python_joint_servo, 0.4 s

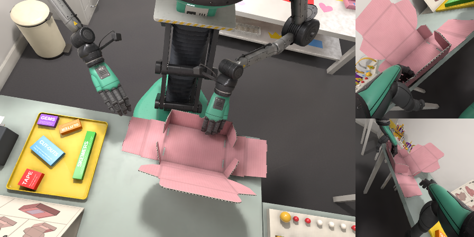R joints 34 94 -88 130 -58 -11 115, 292 -246 824, 19 14 -97, 75 62 24, 96, tips 16 -36 106, 21 129 107, 4 130 109, -13 131 104, -31 125 83. L joints -3 38 -45 125 -6 -65 48, 326 92 780, 1 1 -100, -98 20 -1, 62, tips 15 -8 125, 21 -84 125, 4 -86 125, -13 -86 122, -28 -88 109. Torso joints 313. Base. Camera 680 -75 1524, -43 7 -90, -6 99 10
right.servo_j([0.602, 1.648, -1.541, 2.264, -1.015, -0.200, 2.000])
right.gripper.move(0.096)
right.move_thumb(0.016, -0.036, 0.106)
right.move_index(0.021, 0.129, 0.107)
right.move_middle(0.004, 0.130, 0.109)
right.move_ring(-0.013, 0.131, 0.104)
right.move_little(-0.031, 0.125, 0.083)
left.servo_j([-0.044, 0.669, -0.787, 2.182, -0.110, -1.141, 0.844])
left.gripper.move(0.062)
left.move_thumb(0.015, -0.008, 0.125)
left.move_index(0.021, -0.084, 0.125)
left.move_middle(0.004, -0.086, 0.125)
left.move_ring(-0.013, -0.086, 0.122)
left.move_little(-0.028, -0.088, 0.109)
torso.move(0.313)
base.move(0.000, 0.000, 0.000)

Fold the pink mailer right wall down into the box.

right.servo_j([0.503, 1.656, -1.721, 2.272, -1.518, -0.475, 2.358])
right.move_thumb(0.016, -0.036, 0.107)
right.move_middle(0.004, 0.130, 0.108)
right.move_ring(-0.012, 0.131, 0.104)
right.move_little(-0.030, 0.125, 0.083)
left.servo_j([-0.087, 0.672, -0.793, 2.212, -0.163, -1.155, 0.878])
left.move_index(0.021, -0.085, 0.126)
